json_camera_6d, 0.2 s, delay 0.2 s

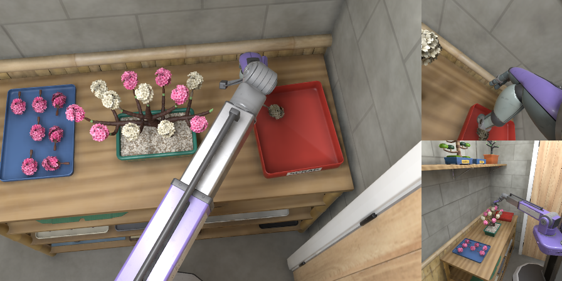R 100 -182 1265, 0 34 94, -3 -94 34, 71, tips 15 5 122, 24 90 123, 6 90 123, -9 31 79, -18 32 70. Base. Camera 2053, 0 -39 -92
{"arm": {"position": [0.100, -0.182, 1.265], "rotation": [-1.000, 0.031, -0.007, -0.031, -0.939, 0.342], "gripper": 0.071, "thumb": [0.015, 0.005, 0.122], "index": [0.024, 0.090, 0.123], "middle": [0.006, 0.090, 0.123], "ring": [-0.009, 0.031, 0.079], "little": [-0.018, 0.032, 0.070]}, "base": [0.000, 0.000, 0.000]}

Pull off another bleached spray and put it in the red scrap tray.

{"arm": {"position": [0.003, -0.214, 1.202], "rotation": [-0.970, 0.189, 0.155, -0.074, -0.831, 0.551], "gripper": 0.071, "thumb": [0.015, 0.005, 0.122], "index": [0.024, 0.090, 0.122], "middle": [0.006, 0.090, 0.122], "ring": [-0.008, 0.031, 0.077], "little": [-0.018, 0.033, 0.071]}, "base": [0.000, 0.000, 0.000]}
